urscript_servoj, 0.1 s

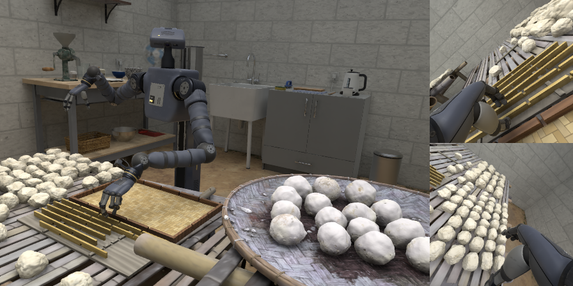R joints -8 65 33 139 68 -94 32, 382 -364 321, 0 0 -100, 100 0 0, 96, tips 15 -12 123, 21 106 124, 4 106 125, -13 107 122, -28 104 102. L joints 12 36 -14 90 12 -48 35, 600 390 54, 24 6 -97, -94 -23 -25, 27, tips 15 -24 124, 24 -64 126, 6 -68 126, -10 -40 66, -22 -39 60. Torso joints 473. Base. Camera 1132 1427 623, -70 -67 -25, -71 71 6
servoj([-0.1378, 1.1308, 0.5756, 2.4277, 1.1787, -1.6399, 0.5615]) # right
rq_move(0) # right
set_thumb([0.015, -0.012, 0.123]) # right
set_index([0.021, 0.106, 0.124]) # right
set_middle([0.004, 0.106, 0.125]) # right
set_ring([-0.013, 0.107, 0.122]) # right
set_little([-0.028, 0.104, 0.102]) # right
servoj([0.2076, 0.6360, -0.2429, 1.5698, 0.2024, -0.8370, 0.6051]) # left
rq_move(183) # left
set_thumb([0.015, -0.024, 0.124]) # left
set_index([0.024, -0.064, 0.126]) # left
set_middle([0.006, -0.068, 0.126]) # left
set_ring([-0.010, -0.040, 0.066]) # left
set_little([-0.022, -0.039, 0.060]) # left
set_torso([0.473])
set_base([0.000, 0.000, 0.0000])

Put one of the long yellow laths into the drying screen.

servoj([0.2079, 0.6361, -0.2427, 1.5710, 0.2023, -0.8389, 0.6053]) # left
rq_move(213) # left
set_thumb([0.015, -0.031, 0.124]) # left
set_index([0.024, -0.060, 0.126]) # left
set_middle([0.006, -0.063, 0.125]) # left
set_ring([-0.010, -0.041, 0.066]) # left
set_little([-0.021, -0.039, 0.060]) # left
set_base([0.000, 0.000, -0.0004])
